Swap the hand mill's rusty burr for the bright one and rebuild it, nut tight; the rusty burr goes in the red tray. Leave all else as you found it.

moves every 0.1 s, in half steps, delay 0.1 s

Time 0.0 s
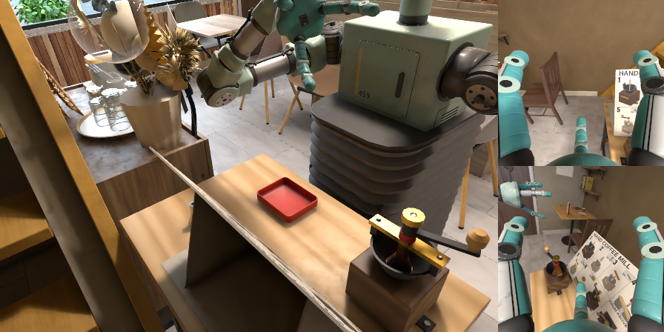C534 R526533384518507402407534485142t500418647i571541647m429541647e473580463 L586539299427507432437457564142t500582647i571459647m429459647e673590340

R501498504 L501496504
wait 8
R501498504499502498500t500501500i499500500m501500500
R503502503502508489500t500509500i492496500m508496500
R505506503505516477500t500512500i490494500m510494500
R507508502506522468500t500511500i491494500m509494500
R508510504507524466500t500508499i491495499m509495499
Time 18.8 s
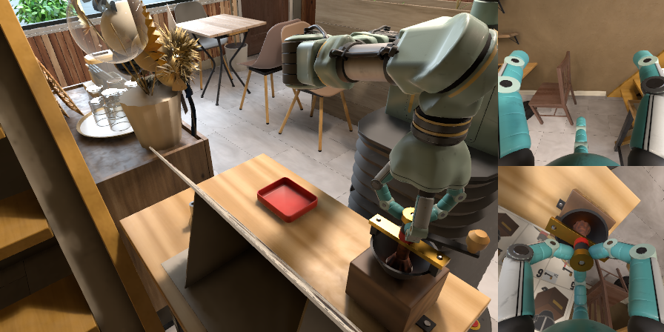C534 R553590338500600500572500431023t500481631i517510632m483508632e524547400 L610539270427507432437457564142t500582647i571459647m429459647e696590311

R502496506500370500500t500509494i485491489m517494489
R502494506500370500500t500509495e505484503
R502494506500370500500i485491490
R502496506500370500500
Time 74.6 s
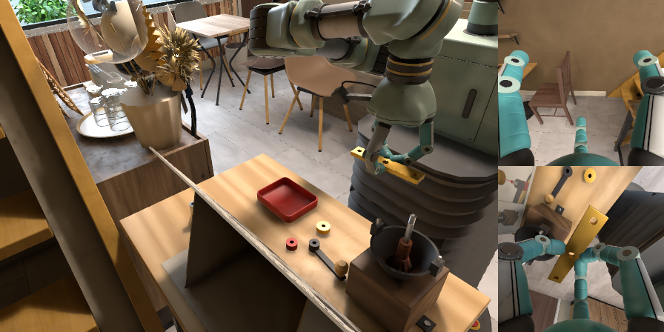C534 R554584368500600499575501566013t500469634i506503632m495503632e508540420 L610539270427507432437457564142t500582647i571459647m429459647e696590311

R501620521500490500500
R501624508500492500500
R502624506500492500500
R501620504500492500500
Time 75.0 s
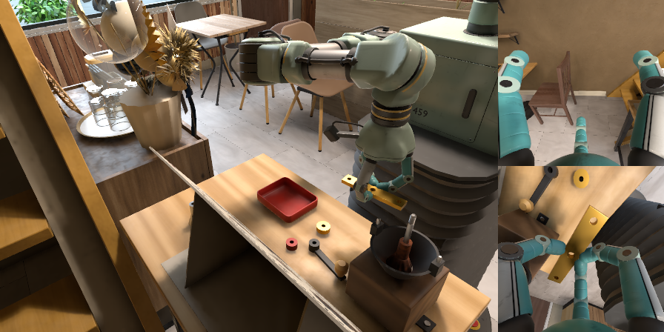C534 R553606373500600500571500570013t500469634i506503632m495503632e503555422 L610539270427507432437457564142t500582647i571459647m429459647e696590311

R501616504500494500500
R501600504500496500500
R501578504e501564502
R501552504
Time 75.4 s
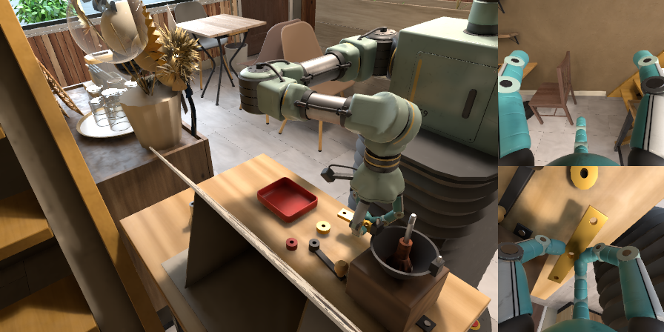C534 R553627373501600500569499573013t500469634i506503632m495503632e502569421 L610539270427507432437457564142t500582647i571459647m429459647e696590311

R501532502
R501516502
hold
hold
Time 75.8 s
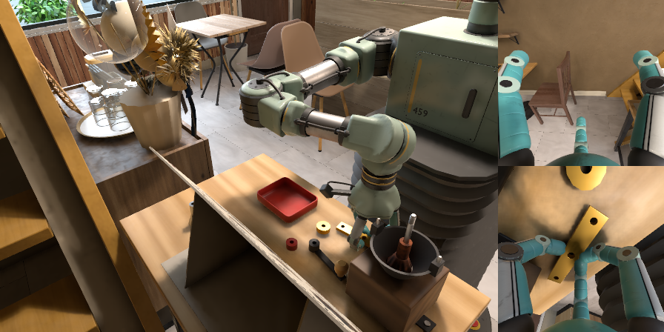C534 R553635373500600500568500573013t500470633i506503632m495503632e502576422 L610539270427507432437457564142t500582647i571459647m429459647e696590311

hold
Rt500503499i495497496m506497496
Rt500500501i499500500m501500500
Rt500499502i501501500m499501500
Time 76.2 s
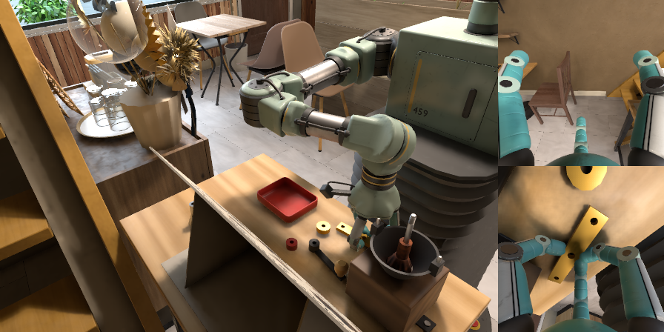C534 R553635373500600500568500573013t500470633i506503632m495503632e502576422 L610539270427507432437457564142t500582647i571459647m429459647e696590311

Rt500498503i502501499m498501499
Rt500496506i503501499m497501499
R501502502t500492510i511505499m489505499
Rt500483514i523512500m477512499
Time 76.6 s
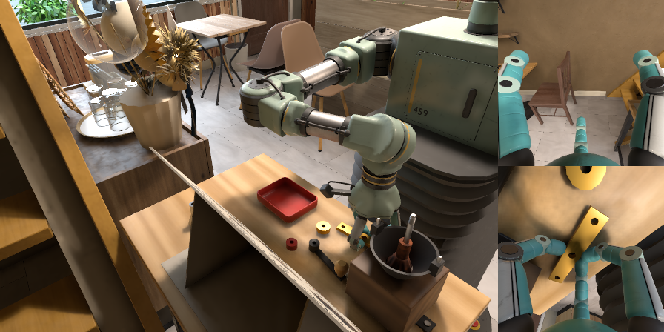C534 R553635373500600500568500573017t500470634i508505632m493505633e502575422 L610539270427507432437457564142t500582647i571459647m429459647e696590311

Rt500481512i523513500m474514499
Rt500480510i513508501m486508501
Rt500480507i503502501m496502501
Rt500481505m502499501
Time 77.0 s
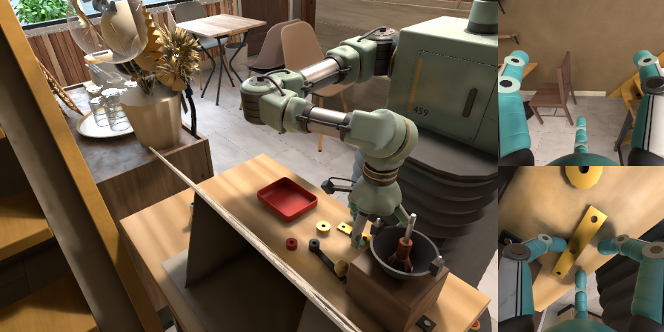C534 R554633373499600499569502573051t500469640i530517632m470517632e502574422 L610539270427507432437457564142t500582647i571459647m429459647e696590311

Rt500481504
Rt500482503
R498514501t500482502
Rt500483503
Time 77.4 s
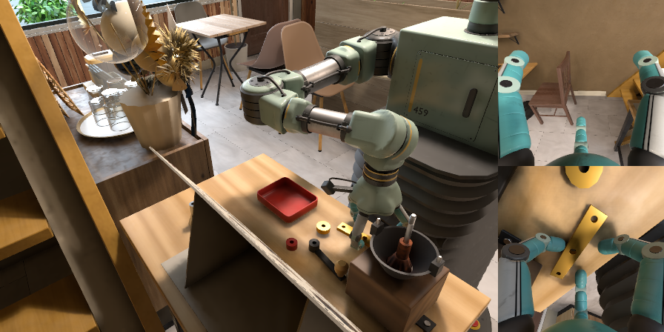C534 R554633373499600499569502573050t500467639i528516633m471516633e502575422 L610539270427507432437457564142t500582647i571459647m429459647e696590311

Rt500484503
R498492501t500485504
R498460501t500486504
R499422496503502497500t500491503
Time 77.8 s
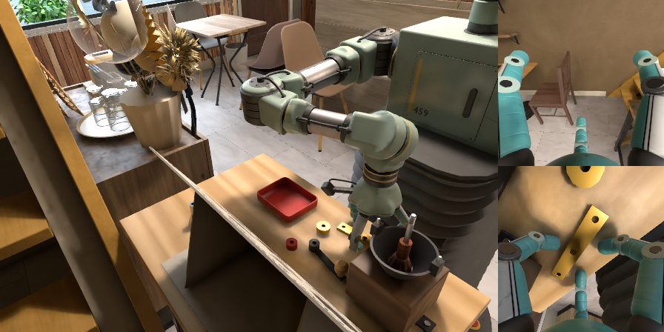C534 R554633373499600499568501573056t500458638i528516633m471516633e502575422 L610539270427507432437457564142t500582647i571459647m429459647e696590311

R499390492502506499500t500502503
R502374487500508500500t500508503
R504372480500508500500t500510500
R502372476500508500500t500509496
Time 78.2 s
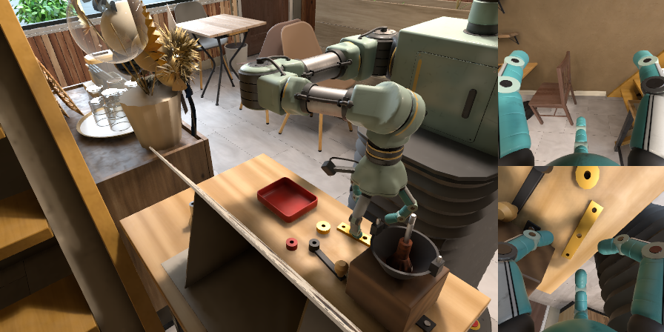C534 R553617371500600500571500571059t500452644i528516633m472516633e503563420 L610539270427507432437457564142t500582647i571459647m429459647e696590311

R502374474500508500500t500508494
R502376468500508500500t500507493
R503380459500508500500t500506494
R500398439500510500500
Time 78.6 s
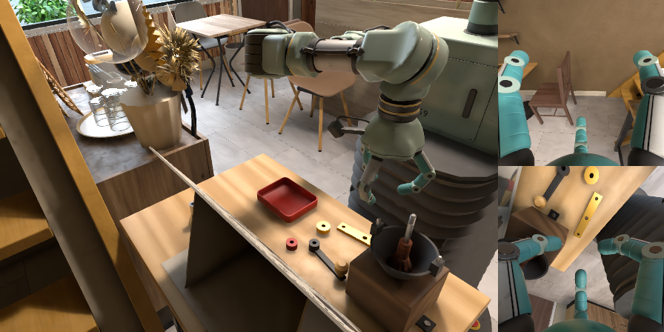C534 R553595366500600500574500567052t500464638i528516633m472516633e507546418 L610539270427507432437457564142t500582647i571459647m429459647e696590311

R503426415500508500500t500501499
R502460394500508500500e573474435
R501488384500508500500t500500499
R501518403498508501500
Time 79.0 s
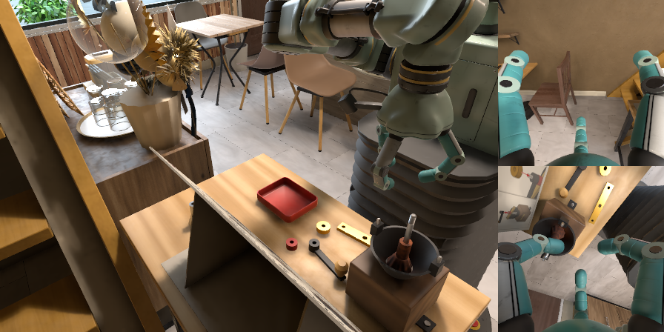C534 R554580352500600501577499563050t500467635i528516633m472516633e518535411 L610539270427507432437457564142t500582647i571459647m429459647e696590311

R501546441498506501500t500501499
R501566477
R499574496
R499572503
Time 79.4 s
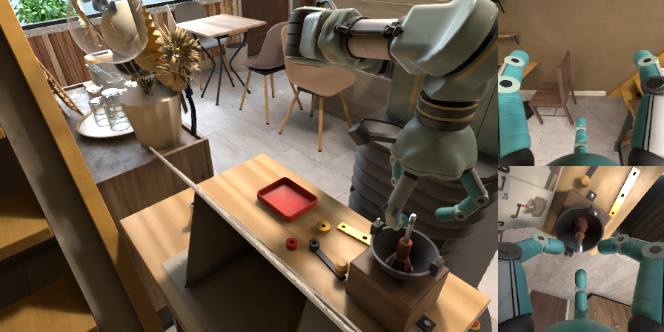C534 R554587338501600501580499560049t500467633i528516633m472516633e525539402 L610539270427507432437456564142t500582647i571459647m429459647e696590311

R499568504
R501560502
R501546504
R501528504
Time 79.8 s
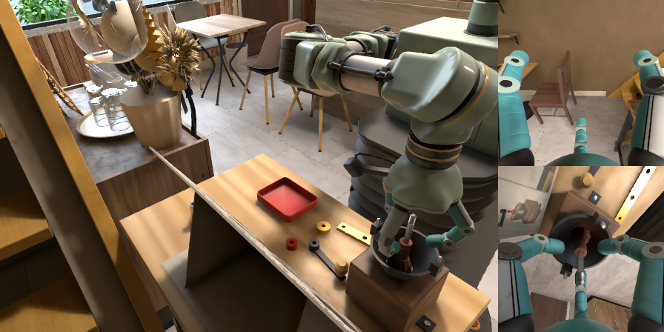C534 R554599338500600500580500560049t500468633i528516633m472516633e522548401 L610539270427507432437457564142t500582647i571459647m429459647e696590311

hold
hold
hold
Rt500504499i496498499m504498499
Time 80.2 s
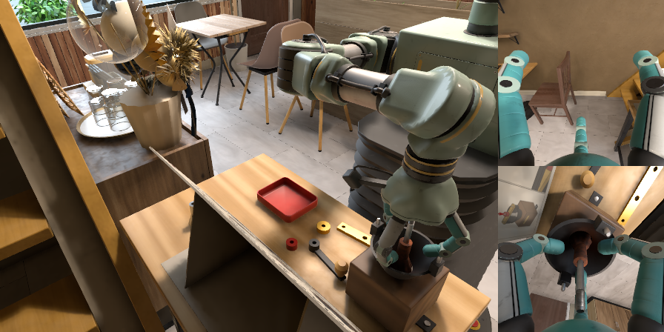C534 R554603338500600500580500560049t500468633i528516633m472516633e522550401 L610539270427507432437457564142t500582647i571459647m429459647e696590311

Rm505497499
Ri496498500m504498500
Ri496498500m504498500
Rt500501500i496498500m504498500
Rt500507500i496497500m504498500
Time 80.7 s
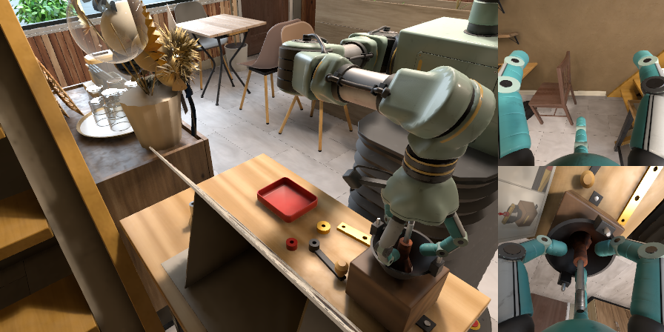C534 R554603338500600500580500560040t500471632i524514633m476514633e522550401 L610539270427507432437457564142t500582647i571459647m429459647e696590311

Rt500505500i496497500m504498500
Rt500504500i496498500m504498500
Rt500503500i495498500m504498500
Rt500503500i496498500m504497500
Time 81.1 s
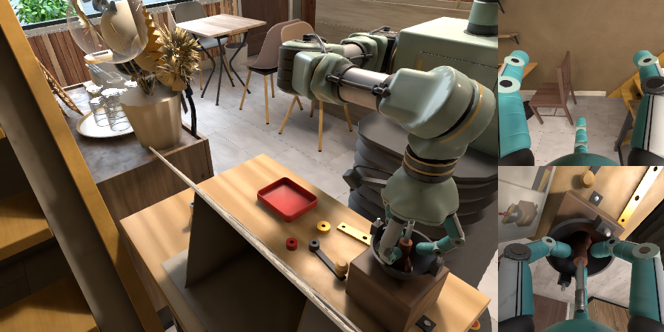C534 R554603338500600500580500560030t500477633i519511633m481511632e522550401 L610539270427507432437457564142t500582647i571459647m429459647e696590311

Rt500503500i496497500m504497500
Rt500504500i496497500m504497500
Rt500504500i496497500m504498500
Rt500504500i495498500m504498500
